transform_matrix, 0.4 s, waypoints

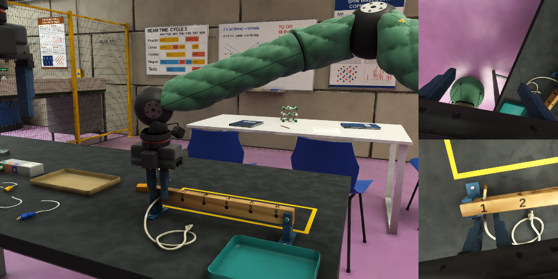R 801 -494 918, 1 -7 -100, -100 -1 -1, 20. L 866 -141 1145, 0 0 -100, 0 -100 0, 110. Camera 419 197 1202, 34 -92 -19, -94 -35 1
right matrix: 0.010 -1.000 0.007 0.801 -0.997 -0.011 -0.072 -0.494 0.072 -0.006 -0.997 0.918; gripper: 0.020
left matrix: 1.000 0.000 -0.002 0.866 0.000 -1.000 0.002 -0.141 -0.002 -0.002 -1.000 1.145; gripper: 0.110

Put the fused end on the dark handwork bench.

right matrix: -0.027 -1.000 0.003 0.800 -0.999 0.027 -0.031 -0.510 0.031 -0.004 -1.000 0.947; gripper: 0.027
left matrix: 1.000 -0.001 -0.002 0.865 -0.001 -1.000 0.002 -0.140 -0.002 -0.002 -1.000 1.145
